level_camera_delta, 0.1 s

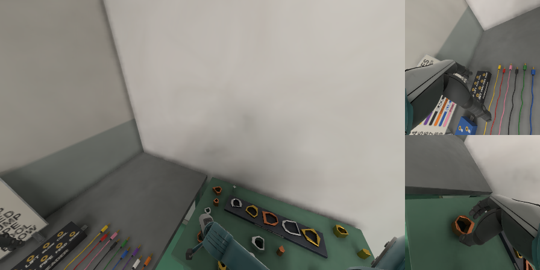R 11 648 285, 0 100 0, -17 0 99, 55, tips 15 12 125, 24 81 125, 6 82 126. L -471 433 113, 0 100 0, 42 0 -91, 96, tips 15 12 123, 21 -106 124, 4 -106 125. Base. Head -25 30. Camera 690, 0 50 87, 100 0 0

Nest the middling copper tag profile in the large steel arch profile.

R499513500500500500492t500504500i500495500m500495500 L500500500 B500500500 E501501
